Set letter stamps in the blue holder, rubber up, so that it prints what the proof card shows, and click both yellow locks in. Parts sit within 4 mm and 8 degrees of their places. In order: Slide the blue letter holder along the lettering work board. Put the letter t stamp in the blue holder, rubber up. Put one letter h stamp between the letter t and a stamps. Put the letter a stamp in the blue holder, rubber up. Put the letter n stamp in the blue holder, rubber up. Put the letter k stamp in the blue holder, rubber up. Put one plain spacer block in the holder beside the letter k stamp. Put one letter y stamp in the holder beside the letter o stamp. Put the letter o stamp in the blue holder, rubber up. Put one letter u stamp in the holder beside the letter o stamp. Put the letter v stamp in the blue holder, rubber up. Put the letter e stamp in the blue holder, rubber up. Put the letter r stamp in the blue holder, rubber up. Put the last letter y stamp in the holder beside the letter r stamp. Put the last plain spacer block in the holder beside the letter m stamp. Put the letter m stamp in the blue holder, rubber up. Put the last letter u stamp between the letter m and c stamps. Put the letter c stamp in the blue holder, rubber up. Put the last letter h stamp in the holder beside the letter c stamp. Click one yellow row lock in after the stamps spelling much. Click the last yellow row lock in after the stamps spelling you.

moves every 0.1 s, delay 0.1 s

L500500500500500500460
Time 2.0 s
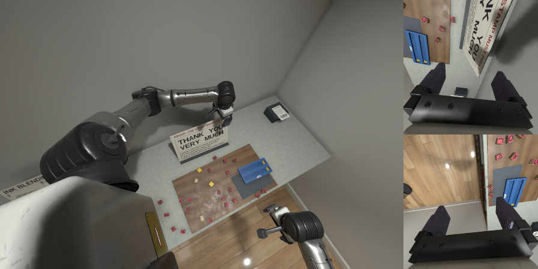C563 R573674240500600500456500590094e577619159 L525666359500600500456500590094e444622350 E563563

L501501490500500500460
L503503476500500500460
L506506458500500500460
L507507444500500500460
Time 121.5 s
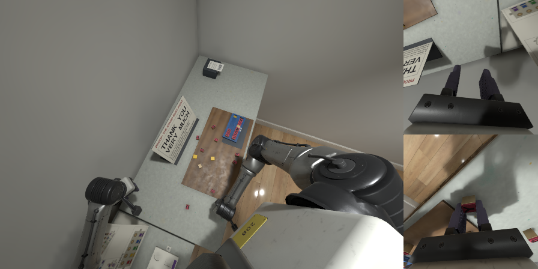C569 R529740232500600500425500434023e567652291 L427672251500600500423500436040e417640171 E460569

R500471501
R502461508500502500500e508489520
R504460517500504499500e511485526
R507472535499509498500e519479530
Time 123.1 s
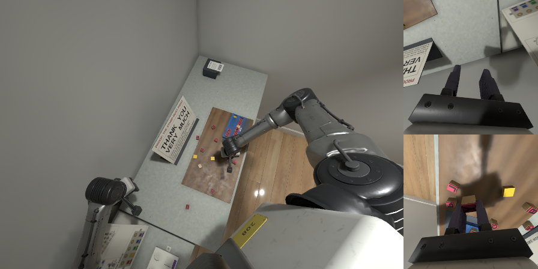C569 R543722311509600496400509500023e594617325 L427672251500600500423500436040e417641171 E460569

R511500561501516497500e501489507
R511500562501516497500e497492506
R511500561501516497500e494495505
R510502559501516498500e490500504
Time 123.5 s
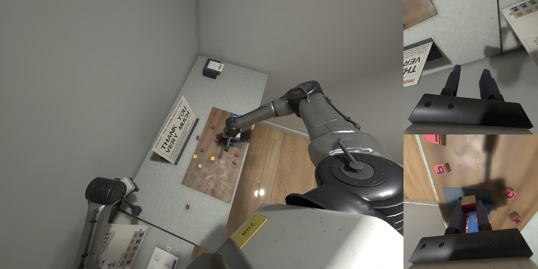C569 R548721340512599494404513524023e593613330 L426671254500600500423500436040e416640175 E460569

R509506554501515498500e485505502
R508511542501511498500
R505515528501507498500
R502512512501503499500
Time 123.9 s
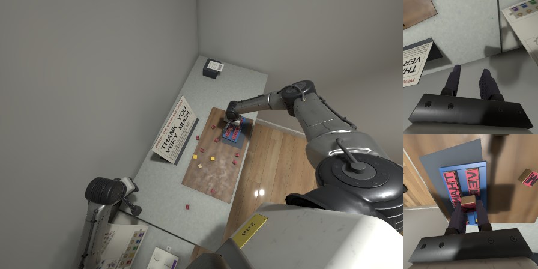C569 R551726355514599493410515540023e586617327 L427672251500600500423500436040e417640171 E460569

hold
R501500500
hold
R500501500
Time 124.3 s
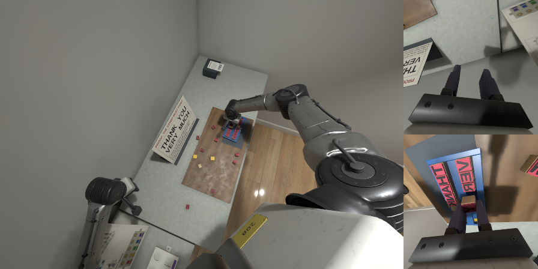C569 R552727356514599494410515541023e586618327 L427672251500600500423500436040e417640171 E460569

R499505499501500499500
R499510499503500498500
R500511498
R500510499
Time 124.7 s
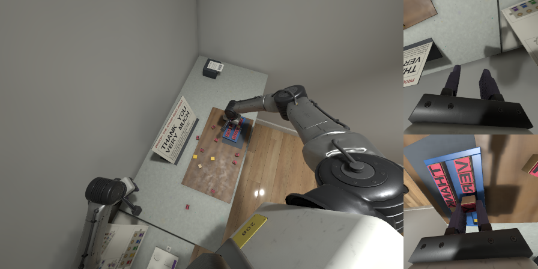C569 R551730356516599496410516541023e583621326 L427672251500600500423500436040e417640171 E460569

R500507500
R499506500
R498504500
R498503500500500501500
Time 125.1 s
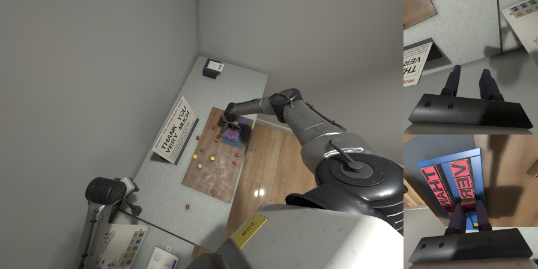C569 R551733356516599496410516541023e581623325 L427672251500600500423500436040e417640171 E460569

R499503500502500504500
R500504499503500507500
R500505498504500509500
R500505497504500510500
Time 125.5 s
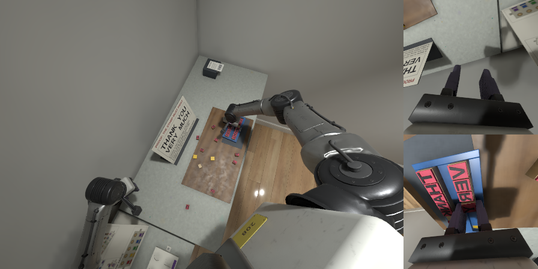C569 R551735355509600499409509541023e585623324 L427672251500600500423500436040e417640171 E460569

R500503498503500507500
hold
hold
R500501500500500499517
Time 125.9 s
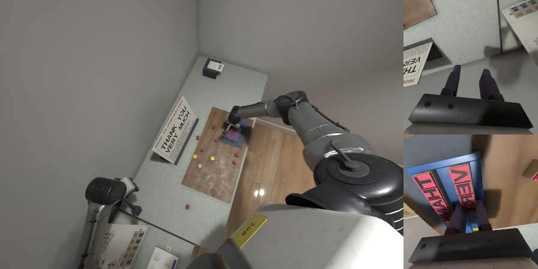C569 R551736355501600502409500542023e587623323 L427672251500600500423500436040e417640171 E460569

hold
hold
hold
hold
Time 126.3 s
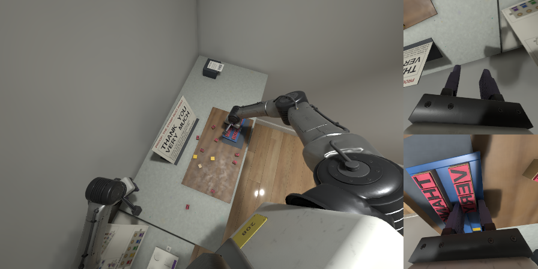C569 R551736355501600502409500542040e587623323 L427672251500600500423500436040e417640171 E460569

hold
R500497499
R499484499
R498471497500497500500
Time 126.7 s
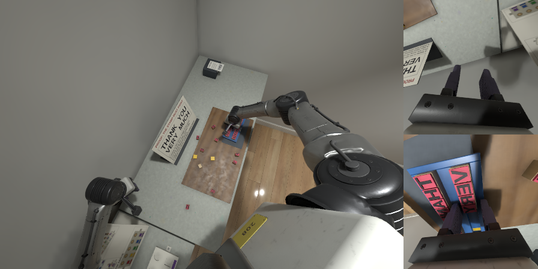C569 R551733354502600502409500542040e589621324 L427672251500600500423500436040e417640171 E460569

R488468486500484500500e515475512
R476473470499468500500
R464485457499455500500
R460495450499447499500
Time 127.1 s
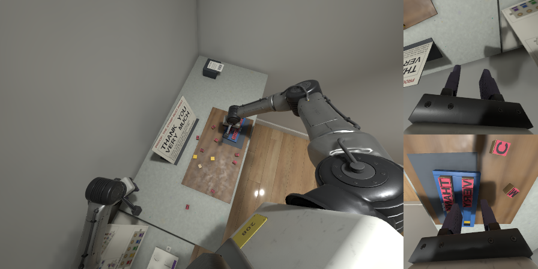C569 R540722341501600503400501492040e592614328 L427672251500600500423500436040e417640171 E460569

R456500447498444499500e471506505
R456500447498444499500e465506505
R457500449499444499500e461507503
R458500448499444499500e457508501
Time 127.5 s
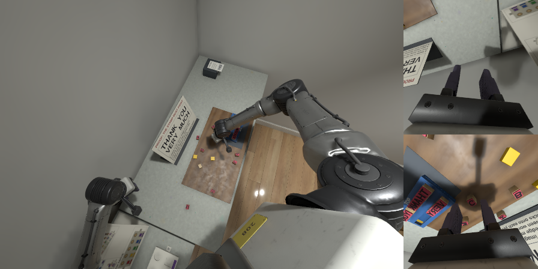C569 R524722321501600502431502428040e579616329 L427671251500600500423500436040e417640171 E460569

R456500447498444500500e451507500
R457500448499444500500e447506497
R458502450499445500500e443506493
R461504452499449500500e443506489
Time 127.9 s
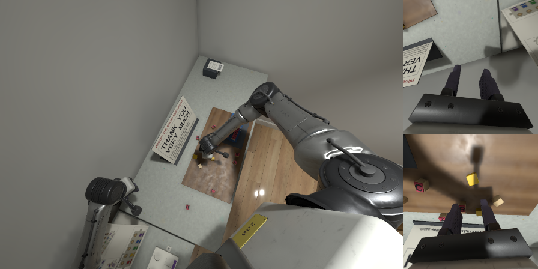C569 R506723299500600501506501400040e557619328 L427672251500600500423500436040e417640171 E460569

R469510462499460500500
R479514475500472500500
R490511487500486500500
hold
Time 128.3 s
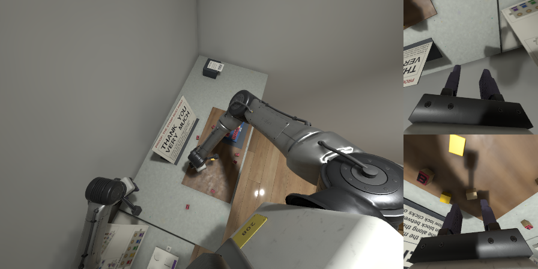C569 R495726290500600500548500412040e541622325 L426671254500600500423500436040e416640175 E460569

hold
R501500501500500500500
R500500500
R500502500
R499510500500502500500
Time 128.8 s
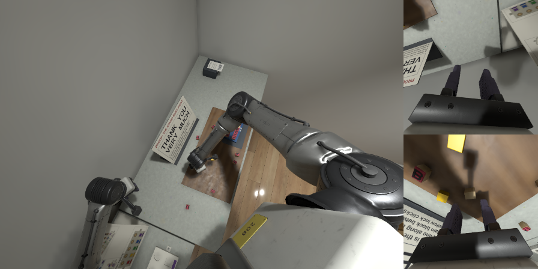C569 R496727290500600500548500413040e541622325 L426671254500600500423500436040e416640175 E460569

R499520499499504500500
R500525499
R500523500500502500500
R500513500
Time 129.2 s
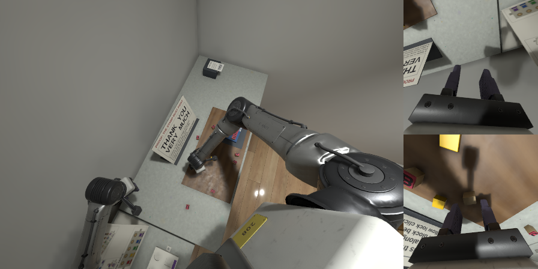C569 R495736290500600499545500411040e540628320 L426671254500600500423500436040e416640175 E460569

R500504500
hold
hold
R500500500500500500460
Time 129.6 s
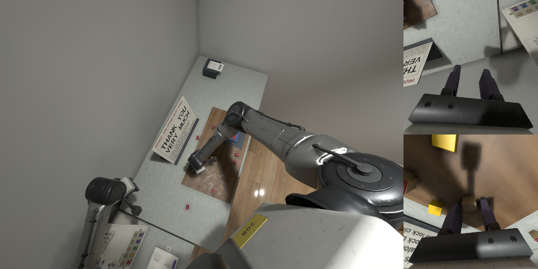C569 R495737290500600500544500410040e540629319 L426671254500600500423500436040e416640175 E460569

hold
hold
hold
hold
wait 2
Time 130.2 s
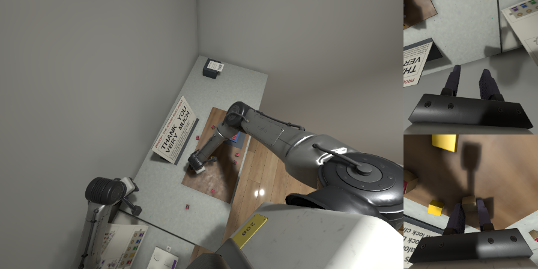C569 R495737290500600500544500410023e540629319 L426671254500600500423500436040e416640175 E460569

hold
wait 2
R500486500e500490509
R501471502500501500500e504481517
R508463512500510499500e516477524
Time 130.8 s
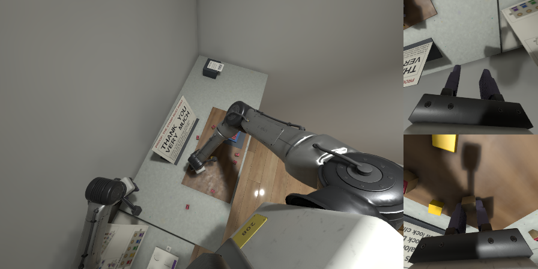C569 R495733290500600500544500410023e541625323 L426671254500600500423500436040e416640175 E460569

R518465521499521499500e530478525
R529478535499534498500
R536492546500544497500
R540500550500549496500
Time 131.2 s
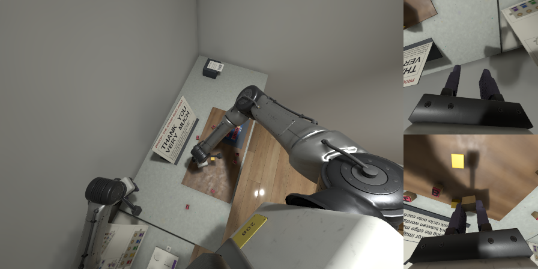C569 R506722301502600499501499400023e557619328 L427672251500600500423500436040e417640171 E460569

R541501550501550496500e545492507
R540501551501549496500e539491505
R540500551502549496500e536491503
R540500550503549496500e532493500
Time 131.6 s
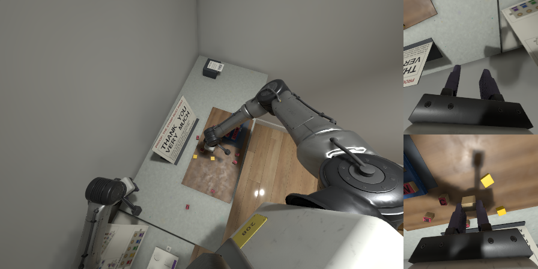C569 R521722323506600497441501419023e574615334 L426671254500600500423500436040e416640175 E460569

R541500550503549495500e528494499
R540500551503549495500e523495499
R540501550504548495500e517497499
R539502549505547495500
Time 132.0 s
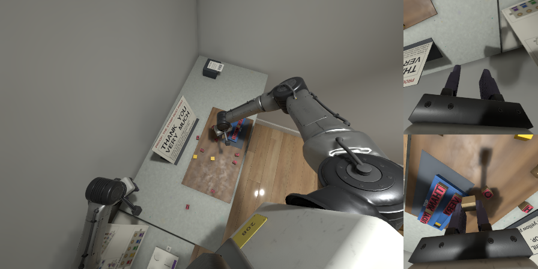C569 R541723344511599495401510488023e585614330 L427672251500600500423500436040e417641171 E460569

R536505545505544495500
R528511535504534496500
R518515523502522497500
R508512511501511498500
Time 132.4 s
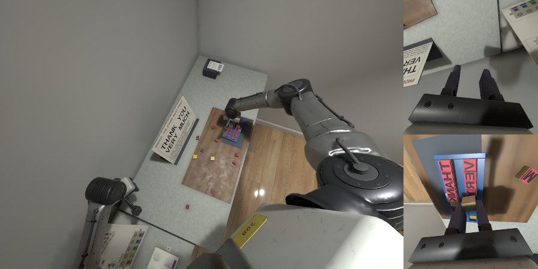C569 R553726359514599493409515538023e585617328 L427672251500600500423500436040e417640171 E460569

hold
hold
hold
hold
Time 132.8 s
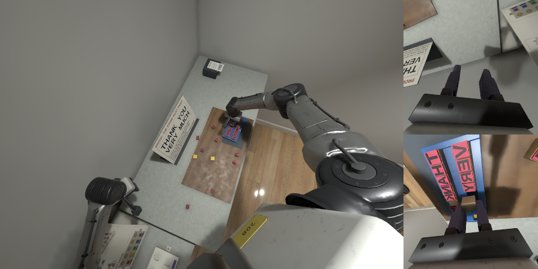C569 R553728360514599493410516542023e584618327 L427672251500600500423500436040e417640171 E460569

R499505500499500500500
R499510499498500501500
R498512498
R500510499
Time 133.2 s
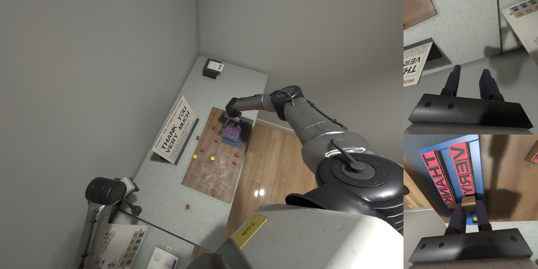C569 R553731359513599491410516541023e581621326 L427672251500600500423500436040e417640171 E460569

R500508500
R500506500
R499504500
R498502500
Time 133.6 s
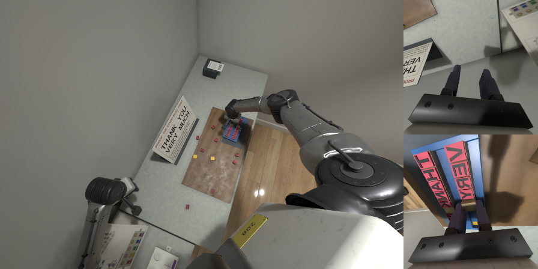C569 R553734359513599492410516541023e579624325 L427672251500600500423500436040e417640171 E460569

R499503500502500503500
R500504499504500507500
R500505498504500510500
R499505497504500510500
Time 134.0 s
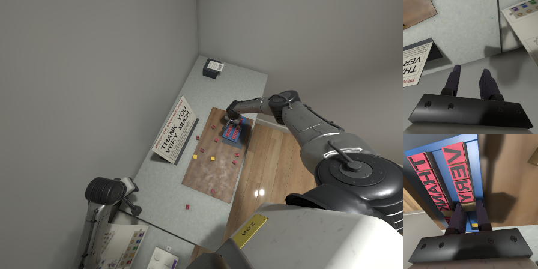C569 R553735359505600496409506542023e583624324 L427672251500600500423500436040e417640171 E460569

R500503499503500506500
hold
hold
R500501500500500500517
hold
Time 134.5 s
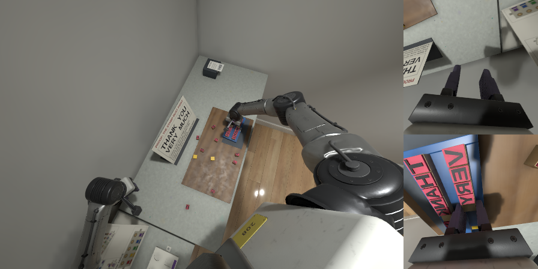C569 R553736359499600498409500542023e585624323 L427672251500600500423500436040e417640171 E460569

hold
hold
hold
hold
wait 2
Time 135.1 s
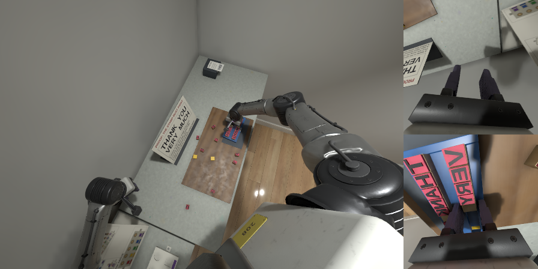C569 R553736359499600498409500542040e585624323 L427672251500600500423500436040e417640171 E460569

R500497500
R500487500e508486508
R498475500500498500500
R488468501500489500500
